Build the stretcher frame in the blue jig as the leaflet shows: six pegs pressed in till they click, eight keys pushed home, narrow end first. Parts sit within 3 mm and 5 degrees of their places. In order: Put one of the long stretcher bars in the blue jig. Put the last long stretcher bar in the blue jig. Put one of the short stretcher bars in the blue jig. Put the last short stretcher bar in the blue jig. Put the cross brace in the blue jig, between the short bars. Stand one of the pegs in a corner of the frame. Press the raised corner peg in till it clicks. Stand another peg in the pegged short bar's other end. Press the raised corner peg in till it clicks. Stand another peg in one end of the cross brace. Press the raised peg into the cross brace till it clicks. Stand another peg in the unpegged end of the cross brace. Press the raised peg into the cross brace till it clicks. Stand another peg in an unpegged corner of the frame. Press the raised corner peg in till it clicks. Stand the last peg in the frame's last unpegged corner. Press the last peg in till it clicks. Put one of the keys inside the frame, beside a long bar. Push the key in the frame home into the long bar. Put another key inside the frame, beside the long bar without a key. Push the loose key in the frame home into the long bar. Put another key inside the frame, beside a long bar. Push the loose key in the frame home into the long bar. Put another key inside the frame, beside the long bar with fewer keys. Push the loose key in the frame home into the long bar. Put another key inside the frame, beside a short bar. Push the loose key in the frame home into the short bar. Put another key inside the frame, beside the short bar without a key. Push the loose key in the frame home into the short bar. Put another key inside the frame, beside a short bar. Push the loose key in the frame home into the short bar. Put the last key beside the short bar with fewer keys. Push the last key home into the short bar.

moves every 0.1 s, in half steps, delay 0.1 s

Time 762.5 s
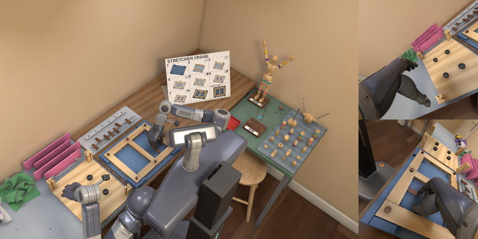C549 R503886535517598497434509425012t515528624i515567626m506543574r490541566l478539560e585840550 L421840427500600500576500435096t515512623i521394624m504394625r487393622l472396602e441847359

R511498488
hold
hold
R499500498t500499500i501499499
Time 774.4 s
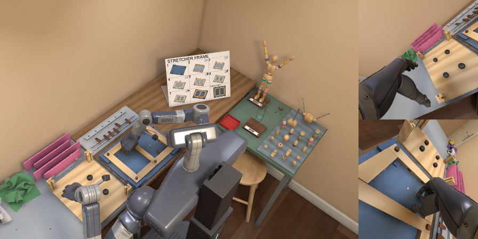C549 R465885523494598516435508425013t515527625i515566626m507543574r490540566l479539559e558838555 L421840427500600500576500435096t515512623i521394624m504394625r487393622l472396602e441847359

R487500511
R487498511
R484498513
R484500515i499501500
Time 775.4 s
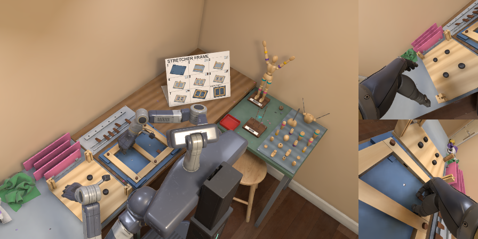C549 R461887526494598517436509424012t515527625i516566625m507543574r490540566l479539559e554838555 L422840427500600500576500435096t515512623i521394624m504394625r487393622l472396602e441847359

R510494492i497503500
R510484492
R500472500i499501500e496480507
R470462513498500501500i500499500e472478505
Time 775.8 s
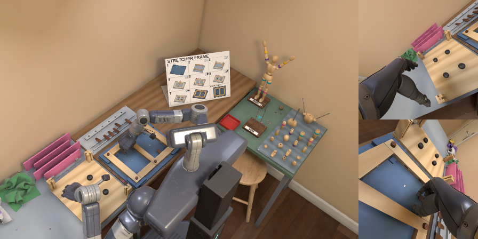C549 R462885525494598517435509424014t515527625i515568625m507543574r490540566l479539559e555838555 L421840427500600500576500435096t515512623i521394624m504394625r487393622l472396602e441847359

R438462526497500503500e444480500
R412478538497500505500e423484493
R398492545497500505500e411490484
R393498547497500505500e403492474
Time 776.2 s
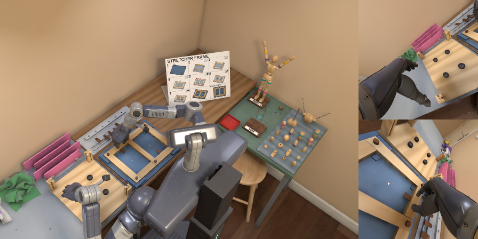C549 R450878531492598515435506424013t515527625i515567626m507543574r490540566l479539559e544833555 L421840427500600500576500435096t515512623i521394624m504394625r487393622l472396602e441847359

R393500547497500505500e402488465
R401502543499500506500
R415506536499502506500
R451518523
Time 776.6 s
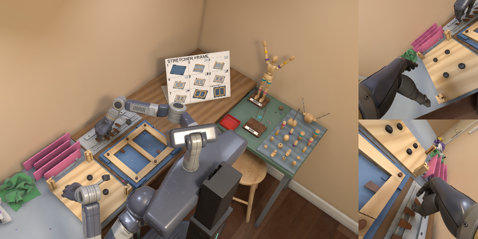C549 R429878540489599512435502424013t515527625i515567626m507543574r490540566l479539559e523831548 L421840427500600500576500435096t515512623i521394624m504394625r487393622l472396602e441847359

R484524508501500504500
R499516504
R504506501
hold
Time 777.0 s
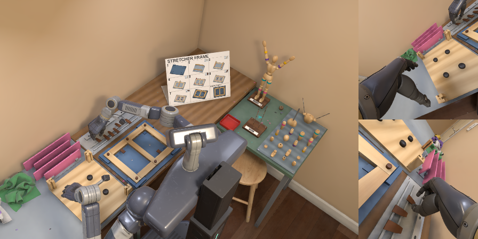C549 R419882544487598512434500425013t515527625i515567626m507543574r490540566l479539559e515831543 L421840427500600500576500435096t515512623i521394624m504394625r487393622l472396602e441847359

hold
R502514499500502498500
R500528498500504498500
R500526498
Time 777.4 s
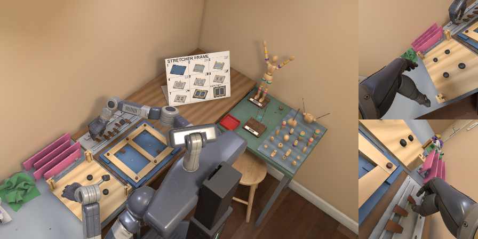C549 R419884544487598512434501425013t515527625i515567626m507543574r490540566l479539559e515832543 L421840427500600500576500435096t515512623i521394624m504394625r487393622l472396602e441847359

R502518500
R504508501
hold
hold
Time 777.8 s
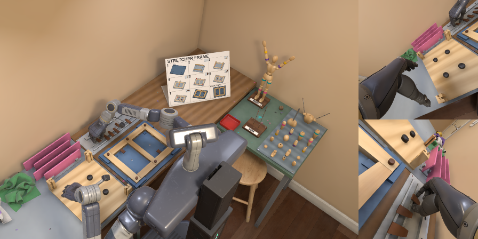C549 R419888544488598512433501426013t515527625i515567625m507543574r490540566l479539559e515834542 L421840427500600500576500435096t515512623i521394624m504394625r487393622l472396602e441847359

hold
hold
R504500501t501499499i501499500
hold
R506500500
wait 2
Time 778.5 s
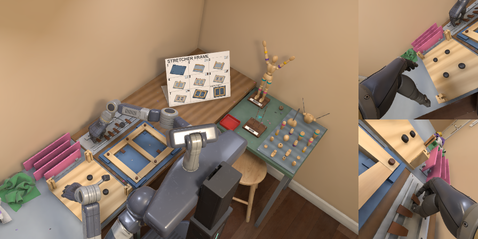C549 R419888544487598512433501426013t515527624i515567626m507543574r490540566l479539559e515834542 L421840427500600500576500435096t515512623i521394624m504394625r487393622l472396602e441847359

Rt501502501i500495500
Rt501503501i500494500
Ri500494500
Rt501505500i501493500
Rt501506500i501493500
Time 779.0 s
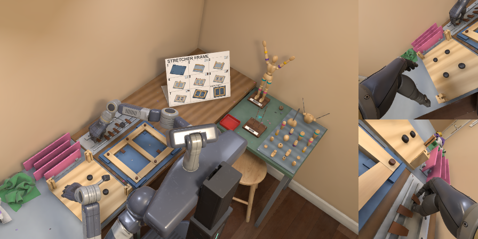C549 R419888544487598512433501426010t514528625i515563626m507543574r490540566l479539559e515834542 L421840427500600500576500435096t515512623i521394624m504394625r487393622l472396602e441847359

Ri501492499
R502502500t501501500i501492499
Rt501507498i501490497r500500499
Rt502515495i503485494m500500497r500500497l500500497
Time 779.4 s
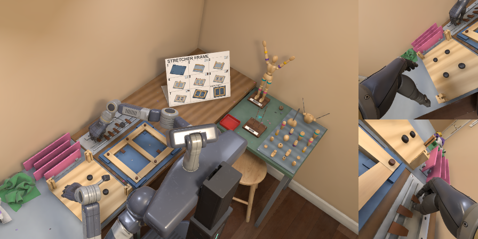C549 R419888543487598512433501426005t514531625i515559627m507543574r490540566l479539559e515834542 L421840427500600500576500435096t515512623i521394624m504394625r487393622l472396602e441847359

Rt503520493i504481492l501500497
Rm500500497r500500497
Rm500500497r500500497l501501498
Rt502517494m500500497l500500498
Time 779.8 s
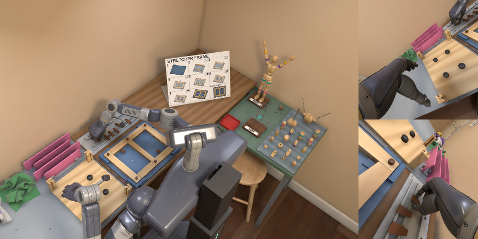C549 R419888544487598512433501426003t514533624i518558626m507543571r490540563l479539557e515834542 L421840427500600500576500435096t515512623i521394624m504394625r487393622l472396602e441847359

R507496498t503517494m500500497r500500497l500500498
R507488498m500500497r500500497l500500498
R507476498
R515464500t504517494m500500497r500501497l500501498e511482513
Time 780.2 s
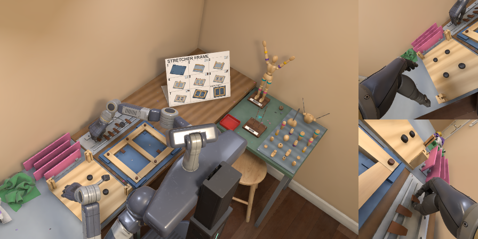C549 R419887544488598512433501426003t514533624i519558626m507543567r491540560l479540554e515834542 L421840427500600500576500435096t515512623i521394624m504394625r487393622l472396602e441847359

R545458503500498500500t505512497i499486495m500500497l500501498e541484533
R579460505t505507498i498490496r499501498
R605474508498498501500t504509498m500501498r499501499l500501499
R619490509498496500500t502512497i501488496r499502499
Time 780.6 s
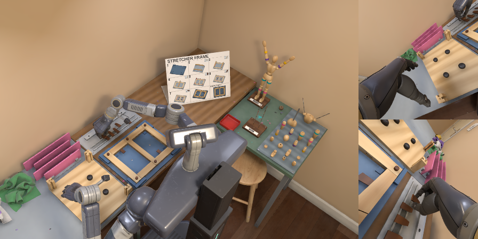C549 R428879544488598513434501425004t516532624i517558626m507543564r490541557l479541552e526832549 L421840426500600500576500435096t515512623i521394624m504394625r487393622l472396602e441847359

R626498509498496500500t501514496i502487496m500501499e615520527
R626500507t500516495i502486495e617518517
R626500507496496499500t501517495i503483494e614520504
R624500508t500518494i503481493e609520492
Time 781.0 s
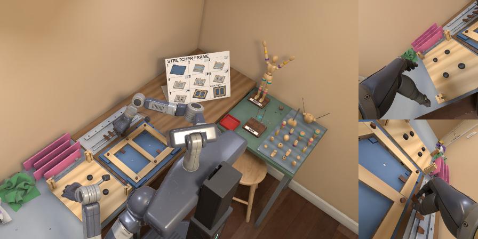C549 R455878546487598512435500424004t517532624i516558626m507545563r490542556l478542551e552836555 L421840427500600500576500435096t515512623i521394624m504394625r487393622l472396602e441847359

R614506508t501518494e599520484
R596514505498496500500e582522479
R557524504
R518530502
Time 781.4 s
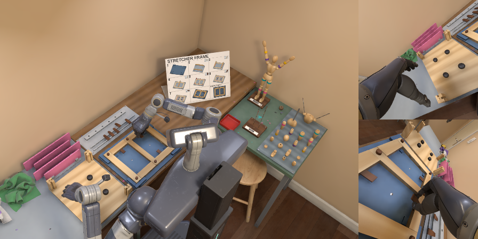C549 R479880548486599510437499422004t516532624i516558626m507545563r490543556l478542551e574841552 L422840427500600500576500435096t515512623i521394624m504394625r487393622l472396602e441847359

R497522503t501515495i503484494
R492512506t500510497i502489496
R495504505t500508498i502491497
hold
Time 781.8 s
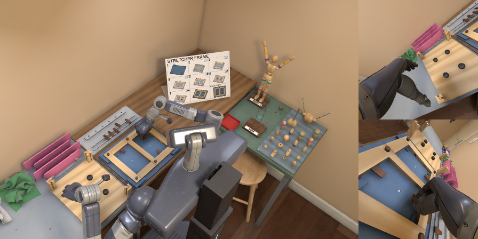C549 R481884548487599509437499422004t516532624i516558626m507545563r490543556l478542551e575844551 L421840427500600500576500435096t515512623i521394624m504394625r487393622l472396602e441847359

Ri501491497m500500501
Rt500509497
hold
hold
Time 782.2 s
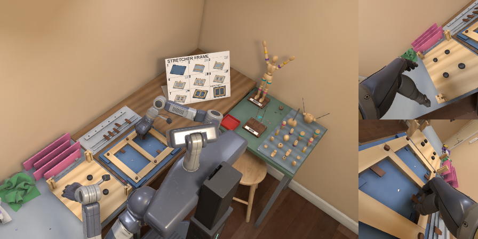C549 R480885549487599509438499422005t516531625i516558626m507545563r490543556l478542551e575844551 L422840427500600500576500435096t515512623i521394624m504394625r487393622l472396602e441847359

R500498498
hold
hold
R500500500
hold
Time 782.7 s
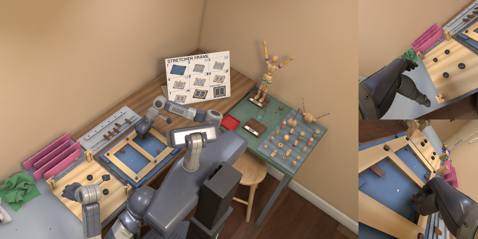C549 R480885549487599509437499422005t515532624i516558626m507545563r490543556l478542551e575844551 L421840427500600500576500435096t515512623i521394624m504394625r487393622l472396602e441847359

hold
R498500501
R493500502498500501500
R491500504
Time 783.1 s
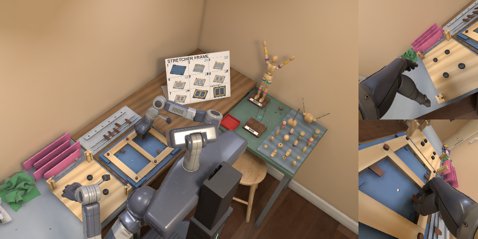C549 R480885549487599509437499422005t515532624i516558626m507545563r490543556l478542551e574844551 L421840427500600500576500435096t515512623i521394624m504394625r487393622l472396602e441847359

R493500504500500502500
R497502503508500510500
R502506499516500518500
R503510497521500524500e538522479
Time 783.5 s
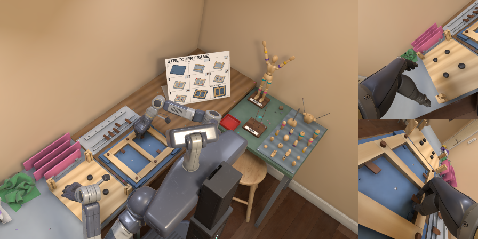C549 R478885550483598510438497422005t515532624i516558626m507545563r490543556l478542551e574845551 L421840427500600500576500435096t515512623i521394624m504394625r487393622l472396602e441847359

R502508499521500524500
R502504500513500516500t499509498
R500502500505500505500t499511497i502489496
Rt499512497i502487496
